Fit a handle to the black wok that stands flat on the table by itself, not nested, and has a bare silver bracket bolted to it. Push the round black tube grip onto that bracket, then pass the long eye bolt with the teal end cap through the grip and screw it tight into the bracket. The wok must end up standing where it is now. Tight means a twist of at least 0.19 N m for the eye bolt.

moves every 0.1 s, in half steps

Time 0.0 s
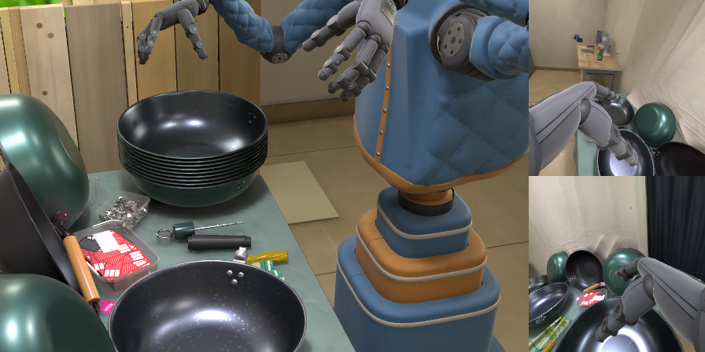C531 R454671669515564425406486468096t517487622i529606624m506607625r482607621e509700753 L522619538425565485478497597096t517513622i529394624m506393625r482393621e621609542

R502498501 L502498501
hold
Lr501511502
Lr504542495
Lr505563468
Lr504553450
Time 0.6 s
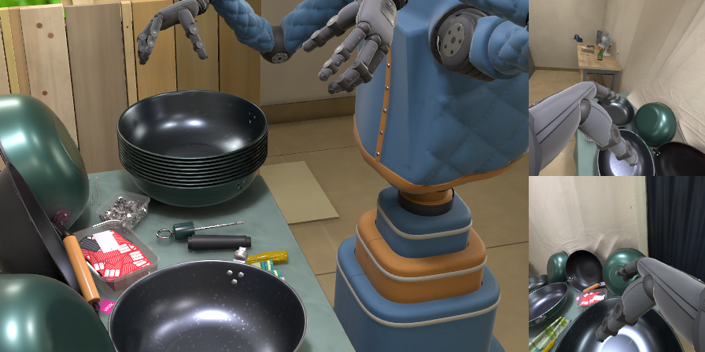C531 R454672669515564425406486468096t517487622i529606624m506607625r482607621e509700753 L522619538425565485478497597096t517513622i529394624m506393625r485421621e621610542

Lr501526456
hold
Lr500501493
Lr500499494
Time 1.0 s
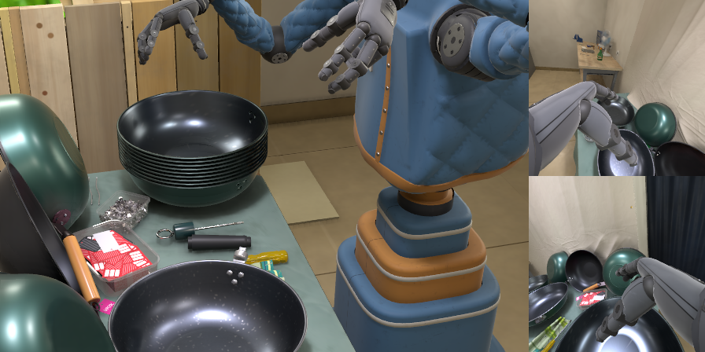C531 R454672669515564425406486468096t517487622i529606624m506607625r482607621e509700753 L522619538425565485478497597096t517513622i529394624m506393625r487461571e621610542

L488500486497504505500t500494502i499506501m500506500
L469506458493512512500t500489502i499511501m500512500r500499497
L452514442487518516500t500488502i499511501m500512500
L444522440484522517500t500488500i499512500m500512500
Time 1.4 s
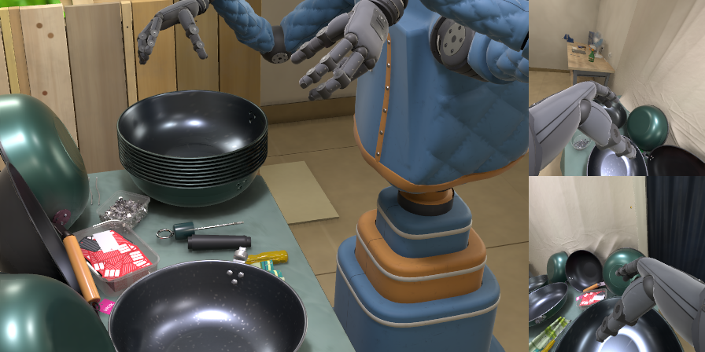C531 R454672669515564425406486468096t517487622i529606624m506607625r482607621e509700753 L515621530420559488486501599083t517503624i528404625m506403625r487460567e619620537

L440524451479524516500t500490500i499512500m500512500e477588475
L442528465476524512500t500491500i499511500m500512500e494536493
L445530479475524508500t500489500i499511500m500512500e500512498
L445534493473524507500t500490500i500505500m500505500e484522494
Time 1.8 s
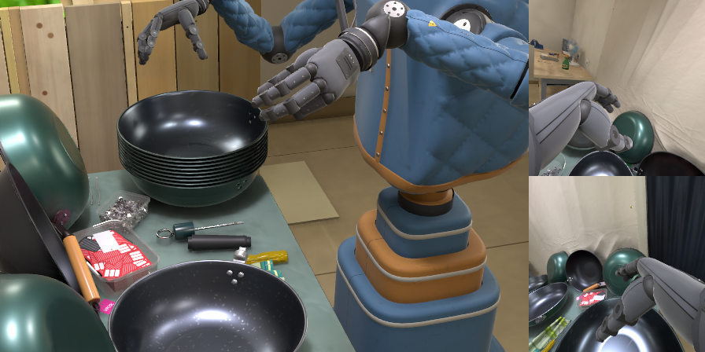C531 R454671669515564425406486468096t517487622i529606624m506607625r482607621e509700753 L501627522414550495504517598057t517491624i527418625m506418625r487460567e617632534

L443538504472524505500i500505500m500505500e472544488
L444538514472526503500i500504499m500504499r500500499e464560488
L446536522471526501500t500502500i500501500m500501500r500499500e460566489
L450536531473526501500t500499500i500501500m500501500r500499500e457570494
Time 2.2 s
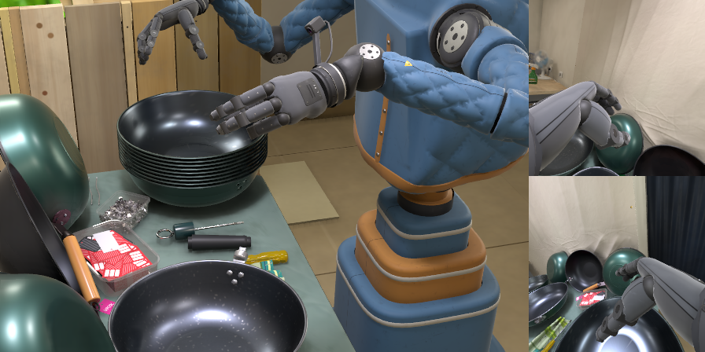C531 R454672669515564425406486468096t517487622i529606624m506607625r482607621e509700753 L488637524412548502522537590045t517485624i526423624m506423624r487460566e610643532

L452534539473526501500t501487498i500506500m500506499r500500499
L455538542473526499500t500499500i500501500m500501500r500501500
L458534546471526499500t500501500i500499500m500499500
L459534552471526499500
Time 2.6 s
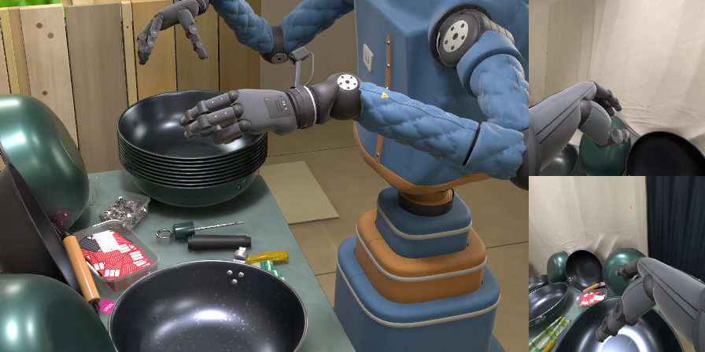C531 R454672669515564425406486468096t517487622i529606624m506607625r482607621e508700753 L477645533414550509539555574041t517481624i526425625m506424624r487460566e603655532

L462536555473524499500i500498500
L467536558473524499500
L470536561473526499500
L472536561475526498500
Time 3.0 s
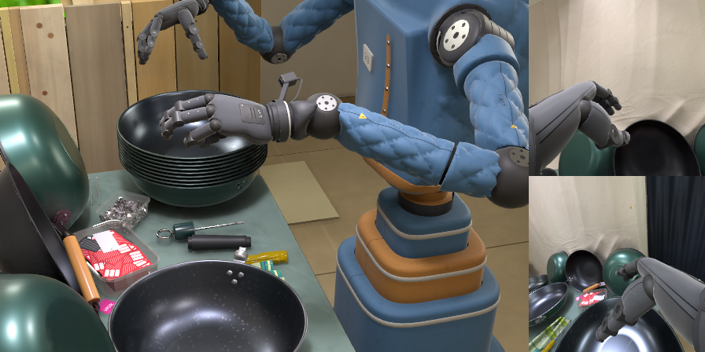C531 R454672669515564425406486468096t517487622i529606624m506607625r482607621e508700753 L469654546417554514553568551044t517484624i526423625m506423624r487460566e596664533

L476538562475526498500
L479538563472526497500
L483538562472526497500
L485538562473526499500
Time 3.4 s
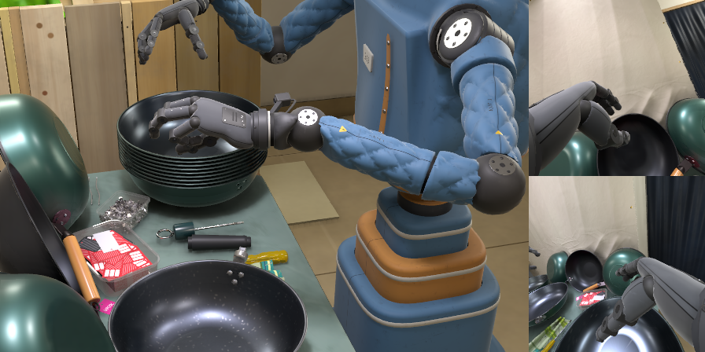C531 R454672669515564425406486468096t517487622i529606624m506607625r482607621e508700753 L464662558421558518561574528044t517484624i526423625m506423624r487460566e590667534

L489540563475526498500
L493540562475526498500
L496540559473526499500
L498542558473528499500
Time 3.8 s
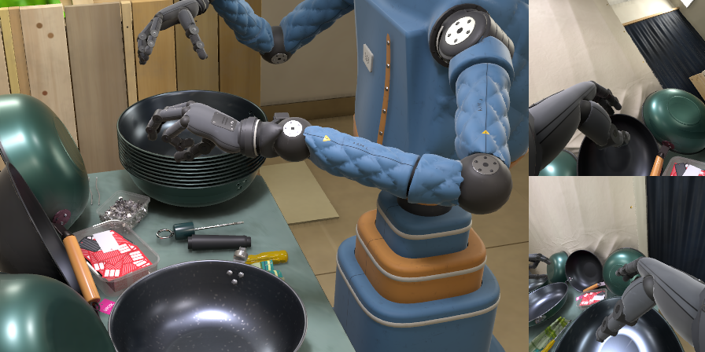C531 R454672669515564425406486468096t517487622i529606624m506607625r482607621e508700753 L462673573426564521565576496044t517484624i526423625m506423624r487460566e585667535

L500542558472528497500
L504544555472526497500
L506544550475526498500
L510544549475526498500
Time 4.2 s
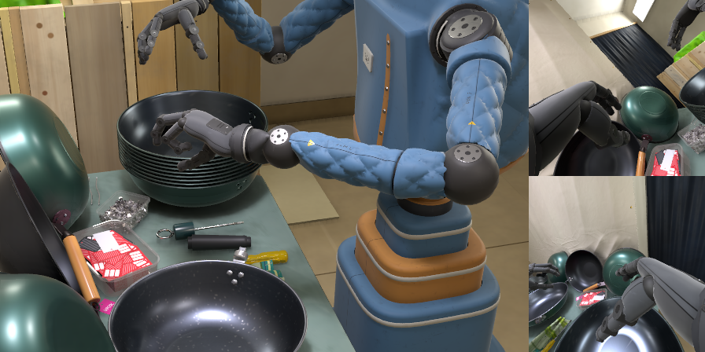C531 R454672669515564425406486468096t517487622i529606624m506607625r482607621e508700753 L462683584431569521563572471044t517484624i526423625m506423624r487460566e580662534

L512544547473526499500
L513546544472526497500
L514546540474526496500
L517546535474526496500
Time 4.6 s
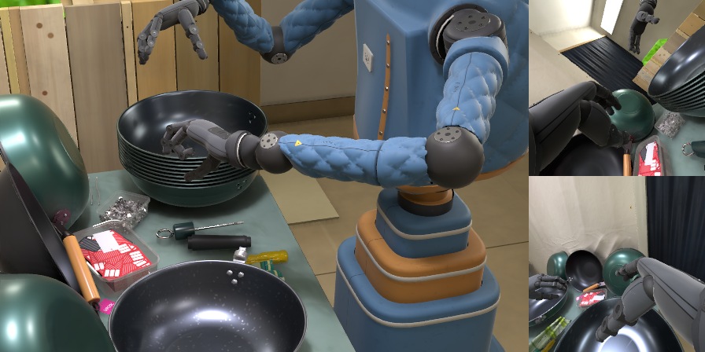C531 R454672669515564425406486468096t517487622i529606624m506607625r482607621e508700753 L465695595437575520554561442044t517484624i526423625m506423624r487460566e573655535

L520548532472526497500
L522548530472526497500
L521548528474528496500
L522546521474526496500
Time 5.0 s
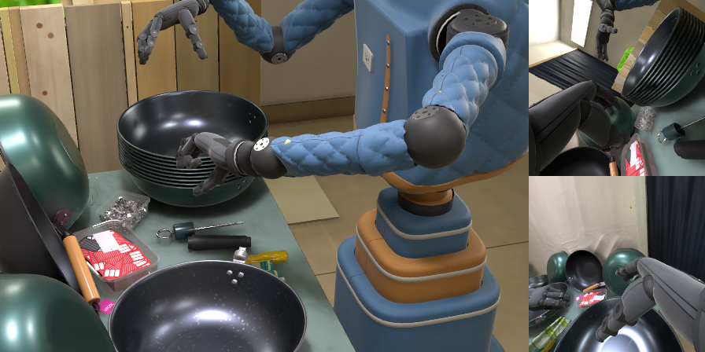C531 R454672669515564425406486468096t517487622i529606624m506607625r482607621e508700753 L469706601442580516541546421044t517484624i526423625m506423624r487460566e565647537

L524544514472526497500
L525544510472526497500e463474518
L526544506472526497500
L528544505472526497500
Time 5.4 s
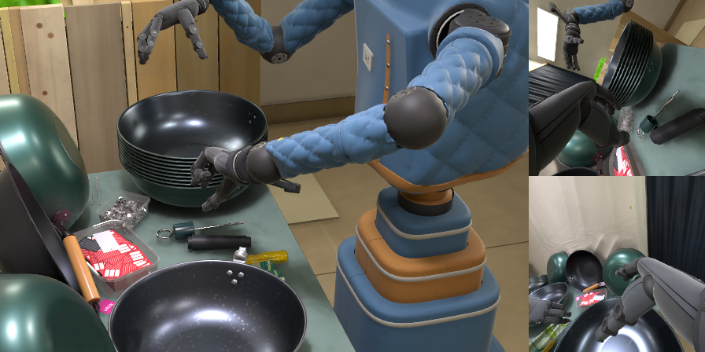C531 R454672669515564425406486468096t517487622i529606624m506607625r482607621e509700753 L474717603446584510524527407044t517484624i526423625m506423624r487460566e558641540

L524540504474524496500
L519532503481518497500
L515520502487512497500
L509508502493506498500
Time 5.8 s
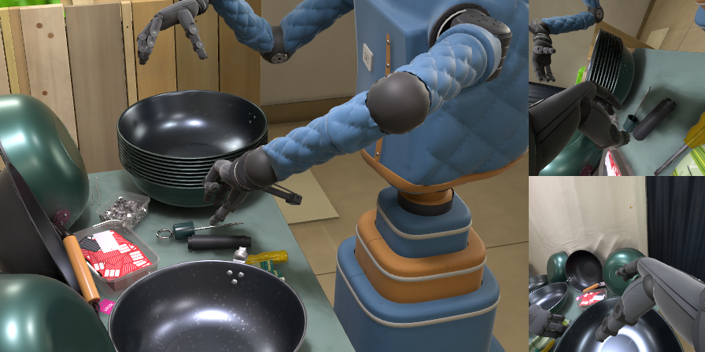C531 R454672669515564425406486468096t517487622i529606624m506607625r482607621e509700753 L479725603449586505510511401044t517484624i526423625m506423624r487460566e553637543

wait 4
L502496501
hold
L502496501
L502496501
hold
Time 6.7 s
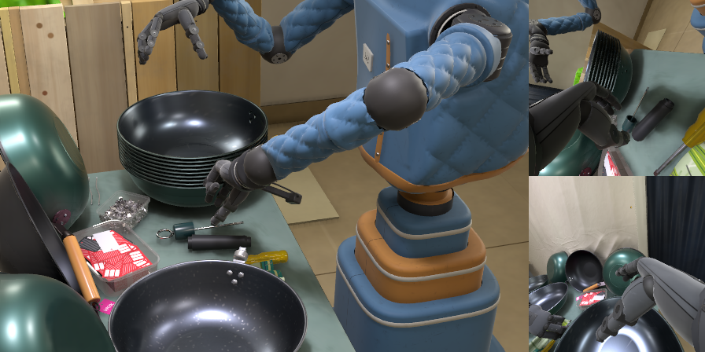C531 R454672669515564425406486468096t517487622i529606624m506607625r482607621e509700753 L479725603450586504509511401044t517484624i526423625m506423624r487460566e552636544

L502498501
L502516501
L505540503
L505558503
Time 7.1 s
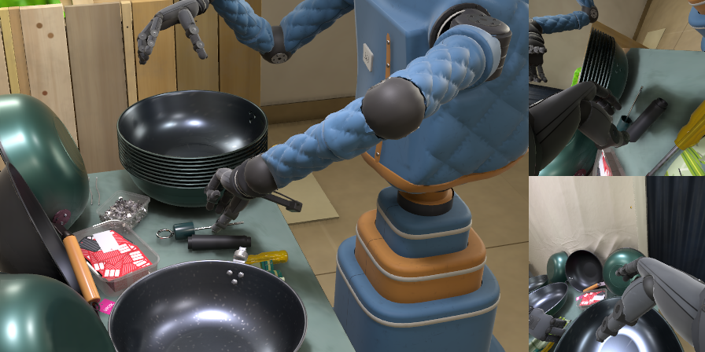C531 R454672669515564425406486468096t517487622i529606624m506607625r482607621e509700753 L479731604450586504510511401044t517484624i526423625m506423624r487460566e551640544

L502568501
L502562501
L502548501
L502526501
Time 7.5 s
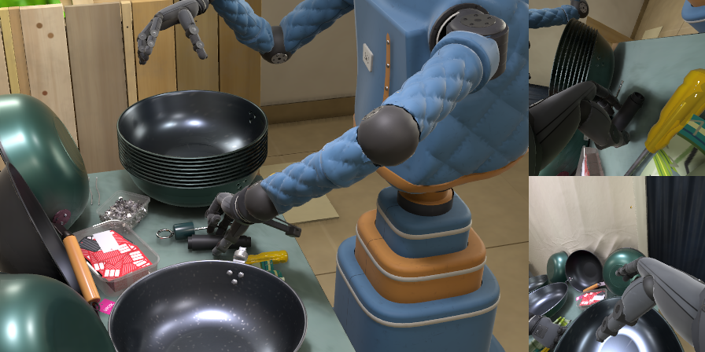C531 R454672669515564425406486468096t517487622i529606624m506607625r482607621e509700753 L479743604450586504510511401044t517484624i526423625m506423624r487460566e551652545

L502508501
hold
hold
Lt501495500i500504500m500503500
Lt501490500i499509500m500509500
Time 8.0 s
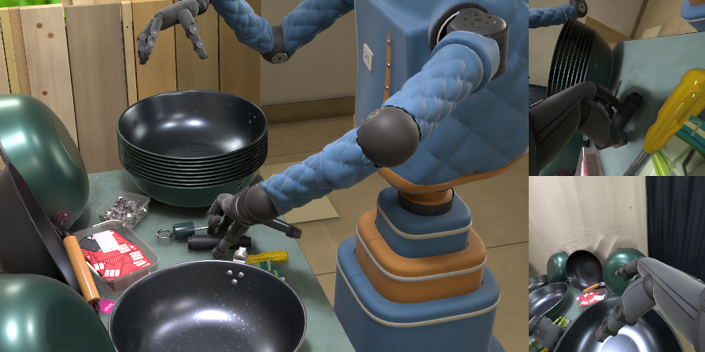C531 R454672669515564425406486468096t517487622i529606624m506607625r482607621e509700753 L480744604449586504510510401042t516483624i526425625m506424624r487460566e551653545

Lt501487500i499512500m500511500
Lt502488500i499512500m500512500
Lt502498500i500501500m500500499
Lt502483495i499508497m500507497r500499498
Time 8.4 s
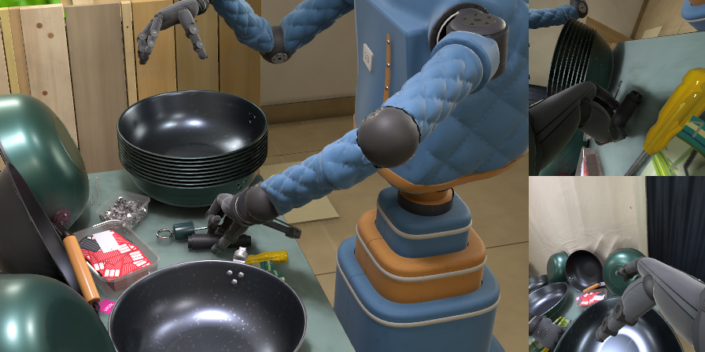C531 R454672669515564425406486468096t517487622i529606624m506607625r482607621e509700753 L479744604449586504509511401026t516474624i525433625m506432624r487460566e551653545

Lt504468487i499515494m500514493r500500497
Lt505462483i498519493m500519492
Lt505465484r500500497
Lt505465484i498521493m500520492r500500497
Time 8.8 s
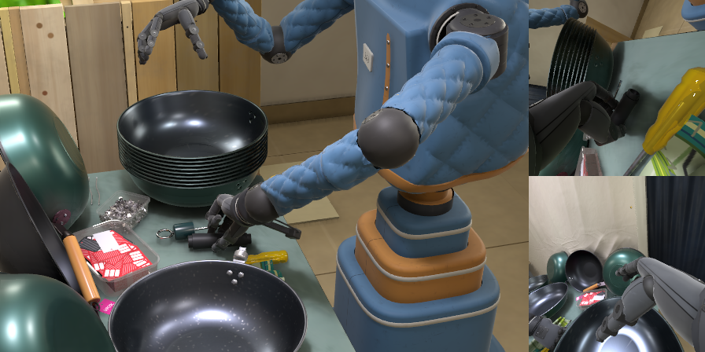C531 R454672669515564425406486468096t517487622i529606624m506607625r482607621e509700753 L479744604449586505509511401021t516470623i525433624m506432624r487460563e551653545

hold
Lm500521492r500500497
hold
L502490500
L502460500r500499498
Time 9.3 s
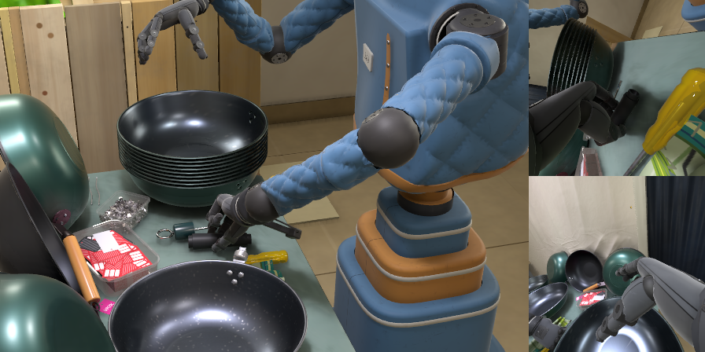C531 R454672669515564425406486468096t517487622i529606624m506607625r482607621e509700753 L479744604450586505509511401021t516471623i525434624m506432624r487460559e551653545

L504436499499502502500t504469487i499518494m500518492r500499498
L509442496495510512500t503474491i499514496m500515494r500499498
L515460492491520521500t503475491r500499498
L516474490489524523500r500499499
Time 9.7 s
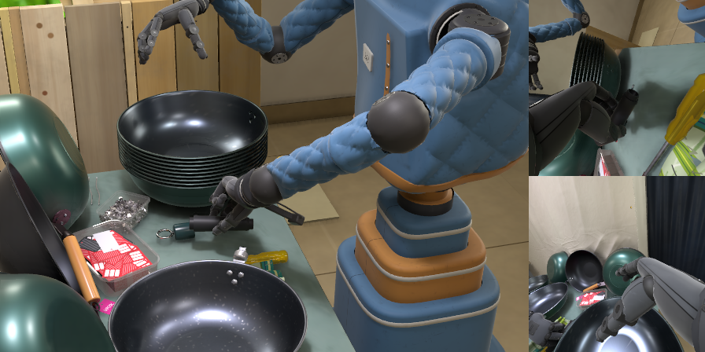C531 R454672669515564425406486468096t517487622i529606624m506607625r482607621e509700753 L481732603443582506501507400022t516471623i525434624m506432624r487458557e555645542

L517484487490524525500r500499499
L517488487490524525500
L517486487490524525500t503472489i499515495m500516493
L517486487490526525500t503473490m500515494
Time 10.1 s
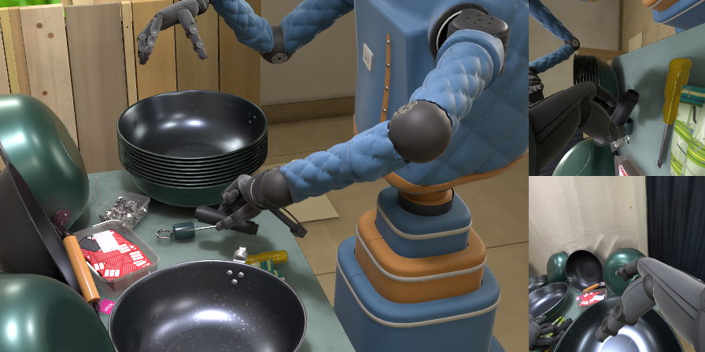C531 R454672669515564425406486468096t517487622i529606624m506607625r482607621e509700753 L483729600431572511484499401022t516471623i525434624m506432624r486457556e562647538

L518486489490526525500t503472489m500516493
L516486490490524525500t503474490i499514496m500515494
L515486488490524525500
L515488486490524525500
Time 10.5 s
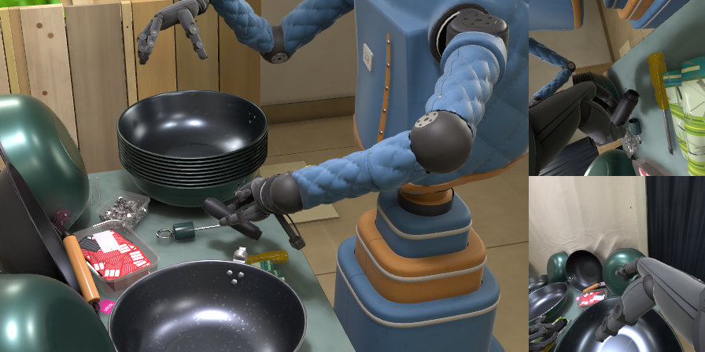C531 R454672669515564425406486468096t517487622i529606624m506607625r482607621e509700753 L487726598420556521465485408022t515471623i525434624m506433624r486457556e570650535

L515486488490524525500
L515486488490524525500
L515486488490524525500
L515488486490524525500
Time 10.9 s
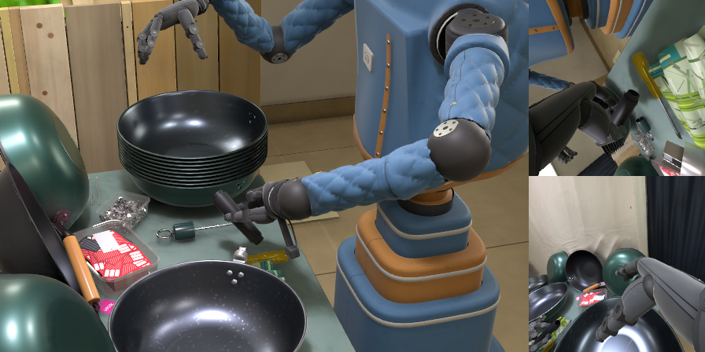C531 R454672669515564425406486468096t517487622i529606624m506607625r482607621e509700753 L490723595416542533453470417022t515471623i525434625m506433624r486457556e576652533

L514486488490524525500
L514486488490524525500
L514486488490524525500
L513486486490524525500
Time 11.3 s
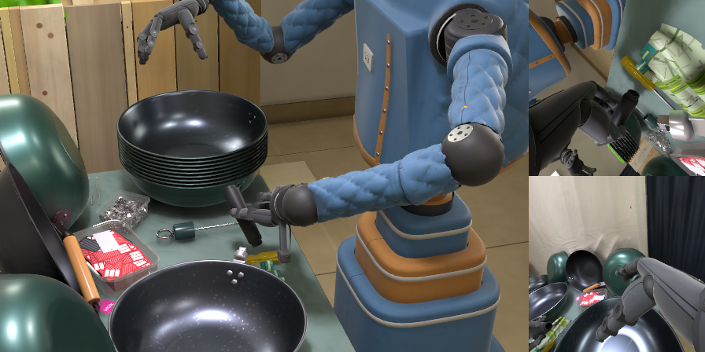C531 R454672669515564425406486468096t517487622i529606624m506607625r482607621e509700753 L492721593416530545446456428022t515471623i525434625m506433624r486457556e581653532

L514486488490526525500
L513486486490524525500
L513486486490524525500
L514486488490524525500t503475491i499513496
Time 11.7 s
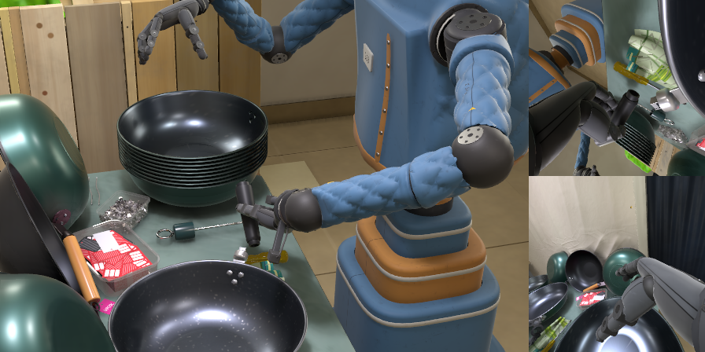C531 R454672669515564425406486468096t517487622i529606624m506607625r482607621e509700753 L496717590422517560444438445022t515471623i525434625m506433624r486457556e584654532

L512486489490524525500
L512486489490524525500
L512486489490522525500
L510488491493518520500
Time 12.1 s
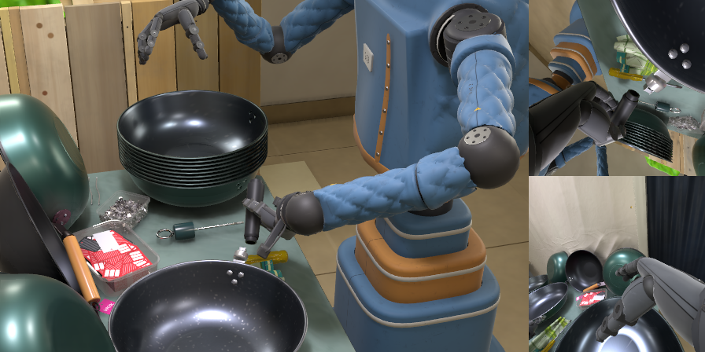C531 R454672669515564425406486468096t517487622i529606624m506607625r482607621e509700753 L498715587432507573449424460022t515471623i525434625m506433624r486457556e586654532

L505490495495514514500
hold
L502496501
hold
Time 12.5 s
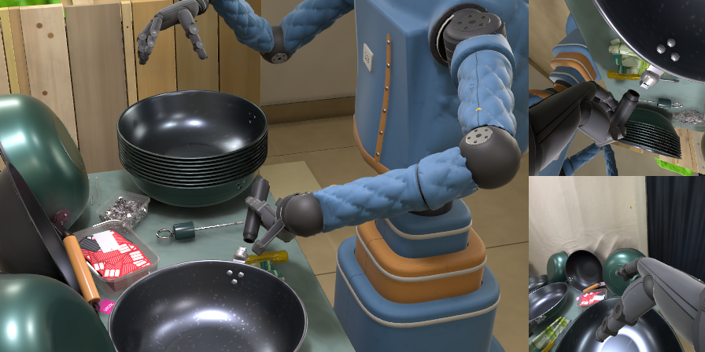C531 R454672669515564425406486468096t517487622i529606624m506607625r482607621e509700753 L499714586436505577451420465022t515471623i525434625m506433624r486457556e586654532

hold
L494500491504504501500
L487504481509506504500
L490504484509504502500
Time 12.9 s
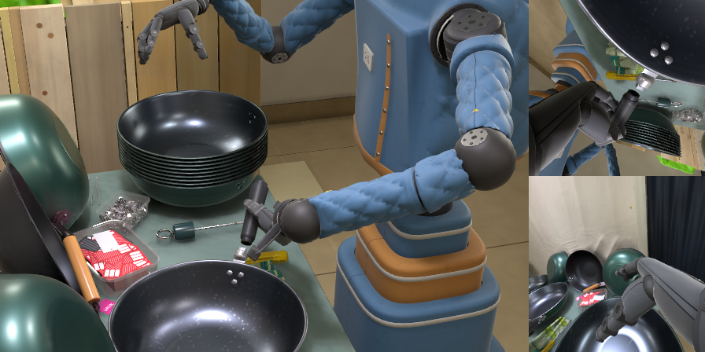C531 R454672669515564425406486468096t517487622i529606624m506607625r482607621e509700753 L498714584438502579451421463022t515471623i525434625m506433624r486457556e584655532

L498500490t504471489i499515495m500517493
L501500496502500500500t504475491i499513496m500515494
hold
L500500502
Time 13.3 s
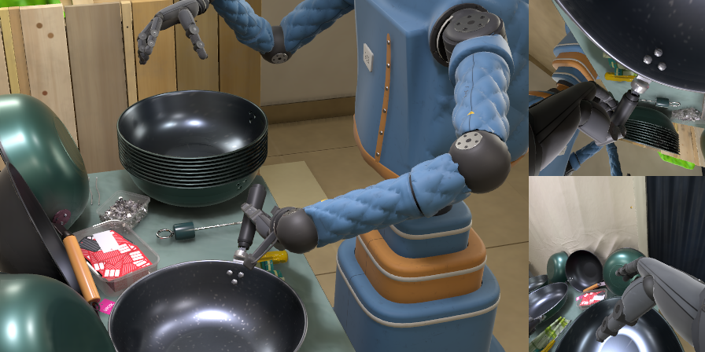C531 R454672669515564425406486468096t517487622i529606624m506607625r482607621e509700753 L497715583439500579451422462022t516471623i525434625m506433624r486457556e583656532

L500502502
L503504503498500500500
L503504503496500501500
L503504503492500502500
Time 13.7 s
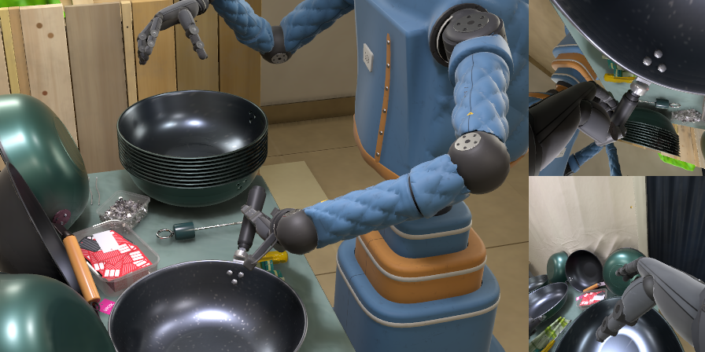C531 R454672669515564425406486468096t517487622i529606624m506607625r482607621e509700753 L497716583439500579451421462022t516472623i525434624m506433624r486457556e583656533

L502504501488500503500t504471489i499515495m500517493
L502504500488500503500t504467486i499517494m500518491
L500502498490500502500t505464484i499519493m500520491
L500500498
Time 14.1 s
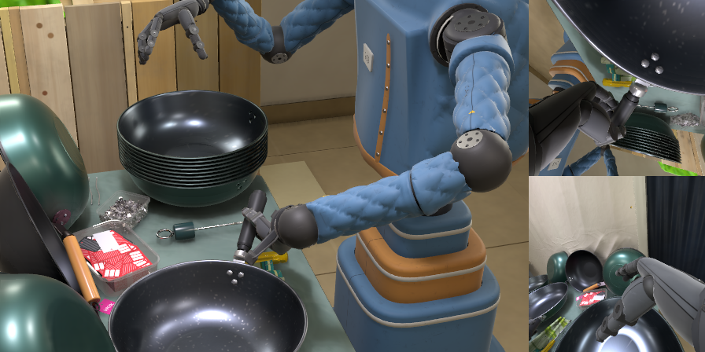C531 R454672669515564425406486468096t517487622i529606624m506607625r482607621e509700753 L497718582439506579453417469021t515471623i525435624m506433624r486457556e584655532

Lt505467486i499517494m500519492
Lt504474490i499513496m500515494r500499500
Lt504475491i499512496
hold
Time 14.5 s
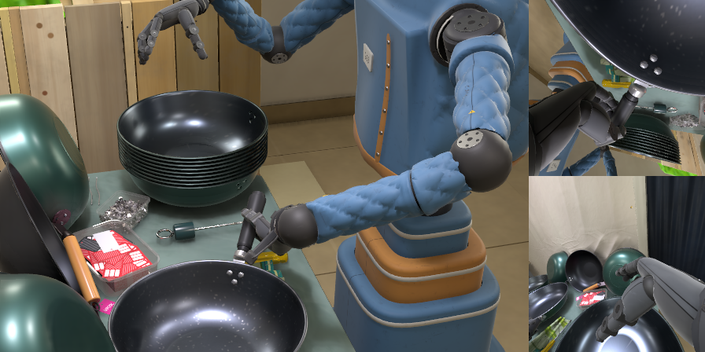C531 R454672669515564425406486468096t517487622i529606624m506607625r482607621e509700753 L497718582439506579453417470022t515472623i525435624m506433624r486457556e584655532

L500500498498500500500
L499502496
L499500496498500500500
hold
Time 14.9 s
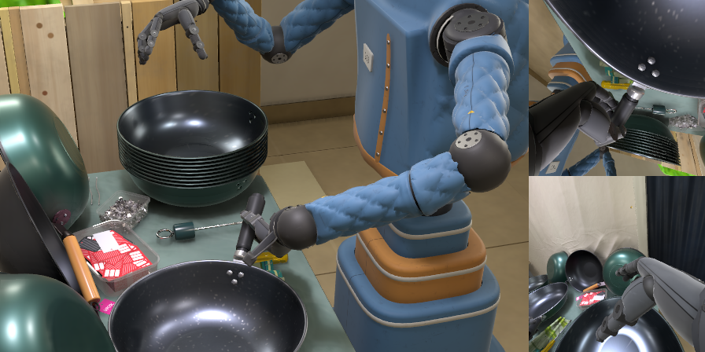C531 R454672669515564425406486468096t517487622i529606624m506607625r482607621e509700753 L496718581439507579453417470022t516472623i525435624m506433624r486457556e583656532

L502494500
L502492500
hold
L500496500498500500500
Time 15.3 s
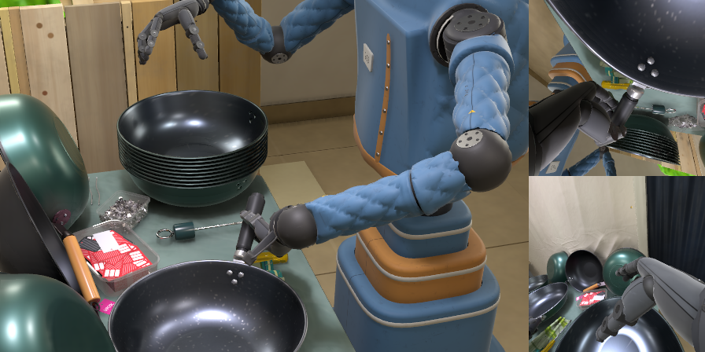C531 R454672669515564425406486468096t517487622i529606624m506607625r482607621e509700753 L497718581439507579453417471022t516472623i525434624m506433624r486457556e583655532

L500496500496500501500e492492500
L500498500494500501500
L500500500494500501500t503471489i499515495m500516493
L502504500494500501500t503468487i499517494m500518492
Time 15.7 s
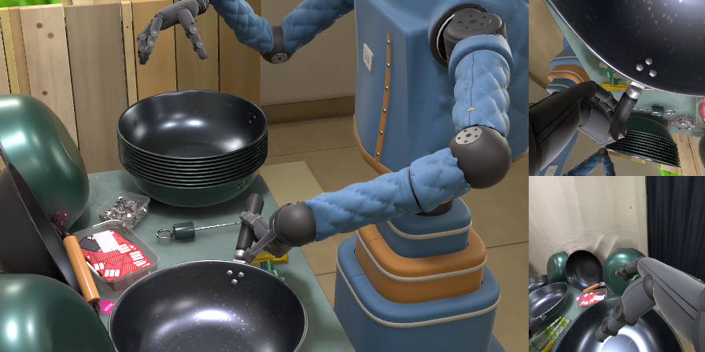C531 R454672669515564425406486468096t517487622i529606624m506607625r482607621e509700753 L496718581439509578454415473022t516471623i525434624m506433624r486457556e583654532

L502504500490500502500t504464484i499519493m500520491
L502504501488500503500t503470489i499516495m500517493
L502504501490500502500t502475491i499513496m500515494
L500504500492500502500
